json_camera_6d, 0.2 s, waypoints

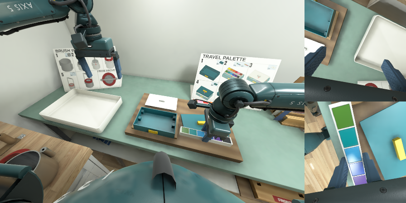R 208 131 400, 0 72 69, 26 -67 70, 29. L -186 -104 393, 0 73 68, -100 -5 6, 110. Base. Camera 480, 0 -73 -68
{"right": {"position": [0.208, 0.131, 0.400], "rotation": [-0.967, -0.176, 0.185, 0.256, -0.668, 0.699], "gripper": 0.029}, "left": {"position": [-0.186, -0.104, 0.393], "rotation": [-0.077, 0.682, -0.727, -0.997, -0.052, 0.056], "gripper": 0.110}, "base": [0.000, 0.000, 0.000]}

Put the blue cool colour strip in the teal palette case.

{"right": {"position": [0.158, 0.116, 0.416], "rotation": [-0.966, -0.171, 0.195, 0.260, -0.667, 0.699], "gripper": 0.019}, "left": {"position": [-0.187, -0.104, 0.393], "rotation": [-0.076, 0.682, -0.727, -0.997, -0.052, 0.056], "gripper": 0.110}, "base": [-0.001, 0.000, 0.000]}
